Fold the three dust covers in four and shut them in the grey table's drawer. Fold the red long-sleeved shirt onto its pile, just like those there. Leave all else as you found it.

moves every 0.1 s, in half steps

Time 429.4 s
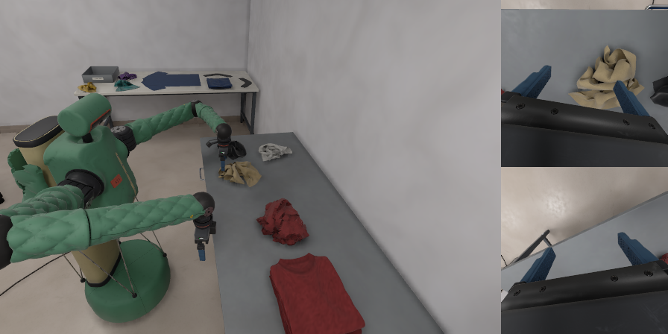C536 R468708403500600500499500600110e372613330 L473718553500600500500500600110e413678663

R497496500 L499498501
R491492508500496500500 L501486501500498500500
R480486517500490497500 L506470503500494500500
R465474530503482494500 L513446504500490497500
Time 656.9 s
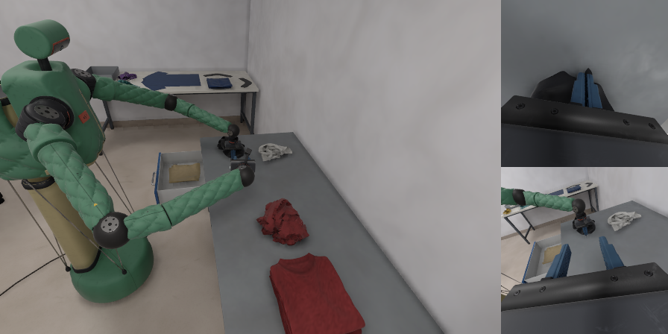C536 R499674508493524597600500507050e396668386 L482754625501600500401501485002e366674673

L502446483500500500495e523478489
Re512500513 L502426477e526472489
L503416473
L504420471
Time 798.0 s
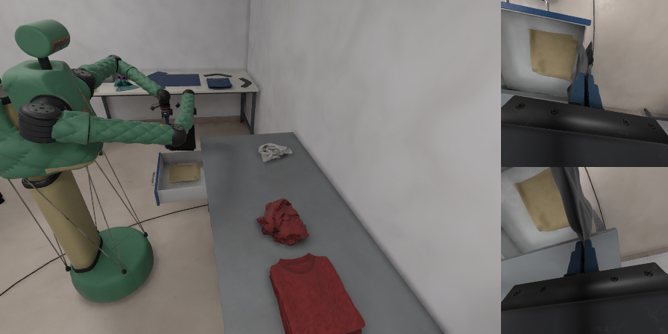C536 R403715669499600499484501599003e407666543 L363715662500600499484501599004e258627723

R483524568 L481526569
R489542539 L489544539
R496564507 L496564510
R506576478 L505576483
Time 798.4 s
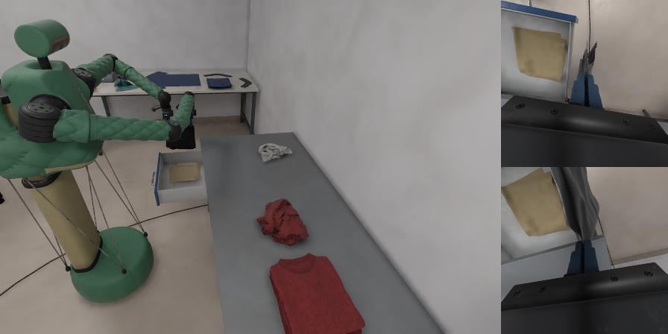C536 R400725679500600499484501599003e400667551 L360724671500600499484501599004e254626723

R508576467e492538488 L508576470
R508572458 L508572458
R507568456e491550474 L506570454
R508564449 L508564449
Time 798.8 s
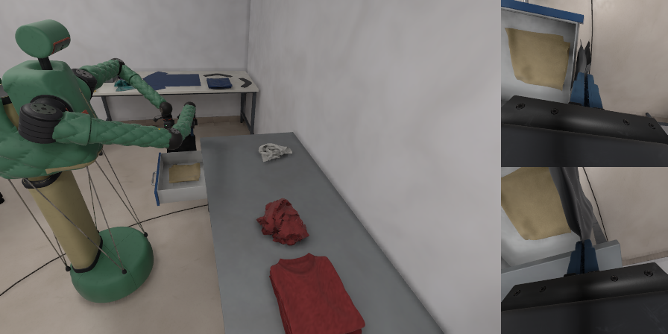C536 R403740671500600500484500599003e401676544 L362740664500600500483500599004e263634724

R507562444 L511560443e565542499
R513558437 L511556437
R515552433 L515552433
R515544433 L513546431
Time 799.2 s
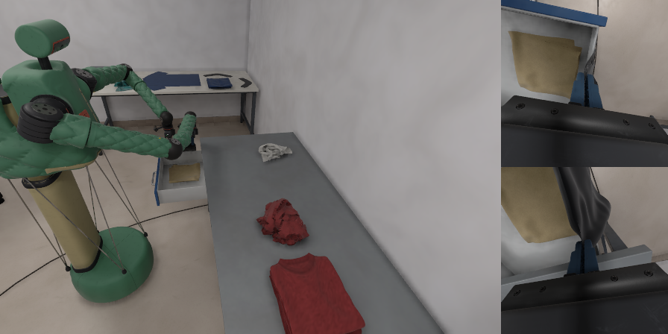C536 R405753660500600500483500599003e403685533 L365753652500600500483500599004e276643723

R514542427 L514542427
R515536423e517522442 L515536423
R514530424e518518444 L513530426
R509516451 L509516451
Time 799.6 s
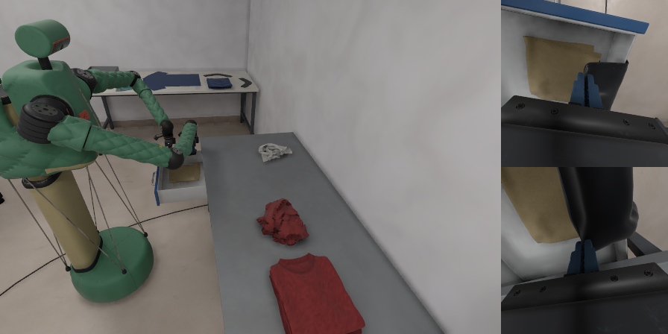C536 R408761645500600500484500599003e408690519 L368761637500600500483500599004e289654720

R502504480
hold
hold
hold
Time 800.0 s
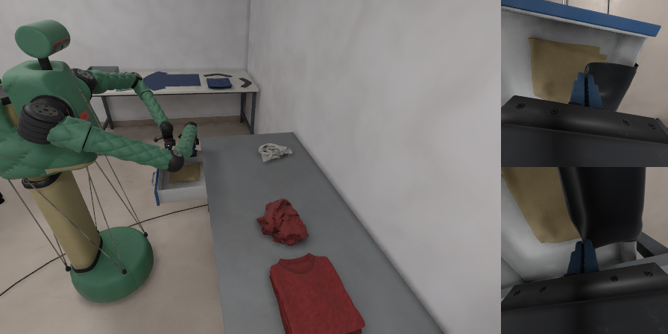C536 R409762643500600500484500599003e408691517 L368762635500600500483500599004e290655719

hold
R501498496 L501498496
R504498496 L503498494
hold
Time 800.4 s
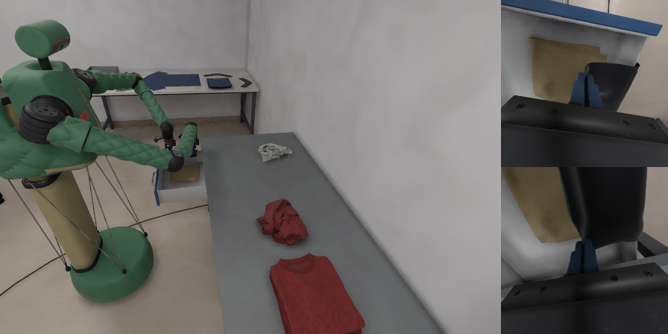C536 R409762642500600500484500599003e409691517 L369762635500600500483500599004e291655719

hold
hold
R505510467 L505510467e536516489
R512524436 L513524437
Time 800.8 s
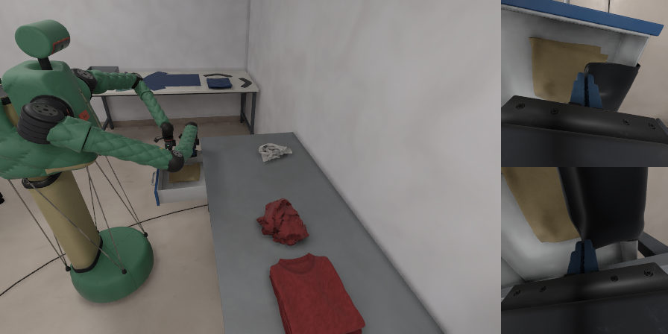C536 R410763641500600499484500599003e409691515 L369763633500600499483501599004e293656719

R518536420 L517536421
R516540425 L516540425
R513548434e500520455 L512548433
R509556439e498520458 L511554437
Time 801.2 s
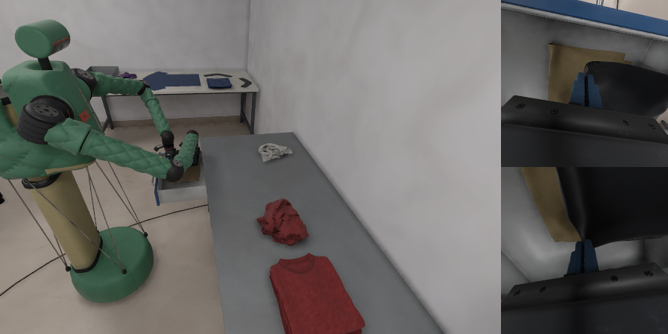C536 R413772625500600500483500599003e411695501 L373772618500600500483500599004e306668713

R511560443e495522463 L509560441
R510560447e490526469 L510560447
R508552458e489522479 L509552457
R505538470 L505538470
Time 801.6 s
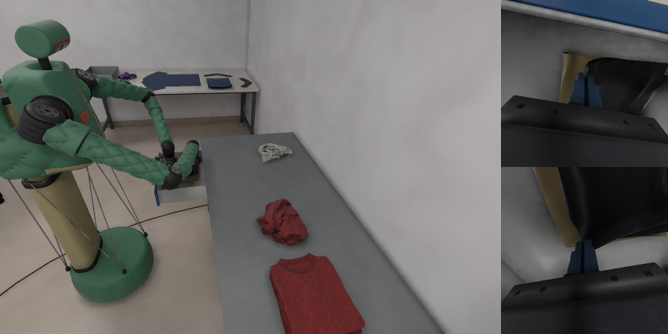C536 R415784615500600500484500599003e410700492 L375784608500600500483500599004e314678705

R503518484 L502520486
L498506493
hold
hold
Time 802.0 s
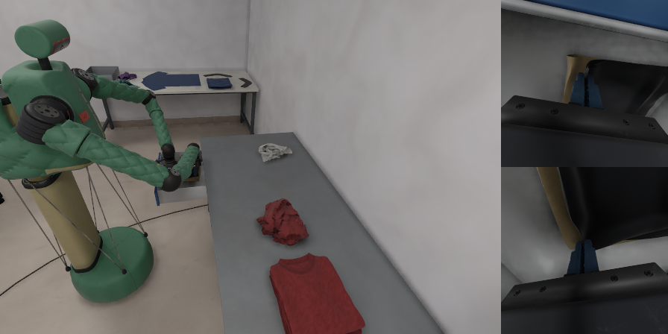C536 R416787613500600500484500599003e409701491 L375787606500600500483500599004e316681704

hold
hold
R500504494501500499509 L500502494500502500510
R501508490501500499523 L500508492500502500522
R501508487 L501508490
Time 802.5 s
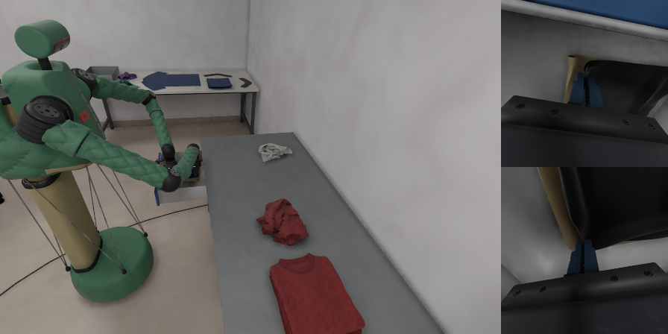C536 R416788613500600500484500599010e409701490 L375788605500600499484501599016e316681703

R502504489 L502504489
R500502492 L501500490
R500496492 L501496490
R502482486 L502484486
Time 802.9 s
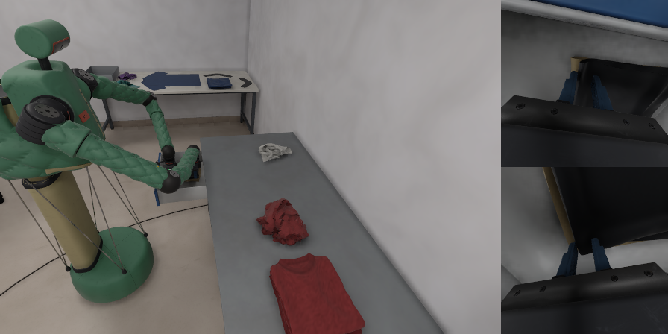C536 R416789611500600500484500599026e409702489 L376789604500600499484501599026e317683702

R504468477 L503470479
R505450470 L505450470e525490496
R505434467 L505434467e528484496
R504420474 L504420474e520478502
